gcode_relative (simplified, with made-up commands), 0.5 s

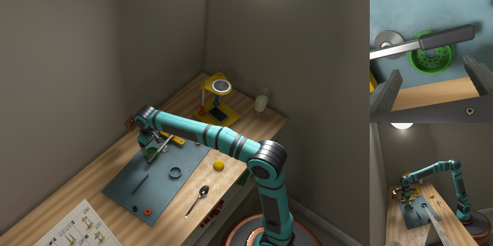R 683 356 82, 0 0 -100, -45 89 0, 88. Base. Camera -181 640 1347, 56 -31 -77, -49 -87 0

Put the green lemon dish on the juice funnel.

G91 G1 X-0.7 Y-1.4 Z-43.0
